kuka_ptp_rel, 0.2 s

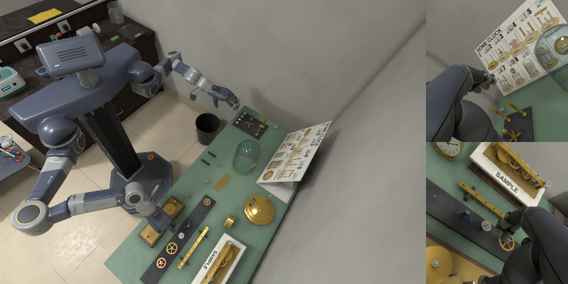R joints 47 94 -100 101 57 -61 65, 545 -185 108, 0 -2 -100, 100 -1 0, 60, tips 15 9 124, 23 84 126, 6 84 125, -10 40 66, -21 39 60. L joints 100 80 -70 125 53 -66 37, 438 418 257, 35 20 -91, -89 -21 -39, 96, tips 15 12 123, 21 -106 124, 4 -106 125, -13 -107 122, -28 -104 102. Torso joints 529. Base. Camera 780 -259 1108, -27 46 -85, 81 59 7

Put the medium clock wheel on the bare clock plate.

R: PTP_REL {A1 3.56, A2 -0.85, A3 -0.09, A4 -5.72, A5 3.52, A6 5.25, A7 -8.91}
L: PTP_REL {A1 0.15, A2 -0.37, A3 -0.41, A4 0.15, A5 -0.47, A6 0.19, A7 0.00}
SET_torso({t1 2.3})
